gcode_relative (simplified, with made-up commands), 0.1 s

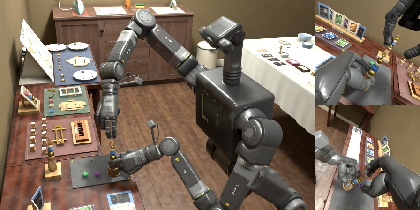R 448 -90 990, -2 1 -100, 41 91 0, 28, tips 15 26 124, 24 68 125, 6 68 126, -10 40 66, -21 39 59. L 447 -76 874, 47 -73 -50, -84 -54 0, 13, tips 17 -28 124, 16 -67 126, 6 -45 62, -10 -43 56, -22 -42 51. Base. Camera 713 970 1708, -33 -81 -48, -93 36 4

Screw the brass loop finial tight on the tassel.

T1 G91 G1 X-0.5 Y-7.2 Z3.1 A0.4 B0.7 C3.3 S28.1
T2 G91 G1 X-0.5 Y0.7 Z1.1 A0.0 B0.0 C0.0 S26.1
T2 M100 (thumb) 0.0 2.4 0.0
T2 M100 (index) 0.0 -1.7 0.0
T2 M100 (middle) 0.0 0.0 2.0
T2 M100 (ring) 0.0 1.0 1.0
